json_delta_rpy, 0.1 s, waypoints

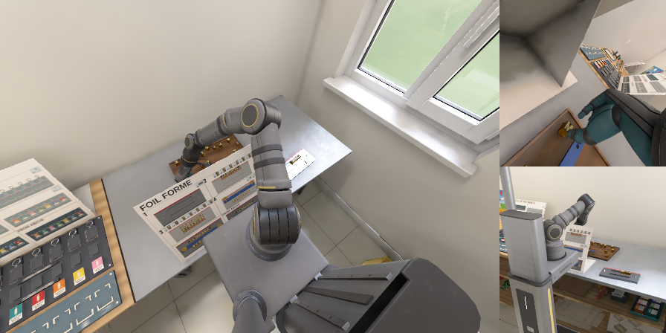R 445 145 62, 0 0 -100, -15 99 0, 13, tips 13 21 105, 13 57 106, 6 37 62. Base. Head -34 58. Camera -3 119 766, 44 -30 -84, -57 -82 0

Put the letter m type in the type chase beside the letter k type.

{"arm": {"position": {"x": -0.1, "y": 0.4, "z": -12.1}, "rotation": {"roll": -0.3, "pitch": -0.4, "yaw": -0.5}, "grip": 0.17, "thumb": {"thumb_x": -0.1, "thumb_y": 0.1, "thumb_z": 0.0}, "index": {"index_x": -0.1, "index_y": 0.1, "index_z": 0.0}, "middle": {"middle_x": 0.0, "middle_y": 0.1, "middle_z": -0.8}}}
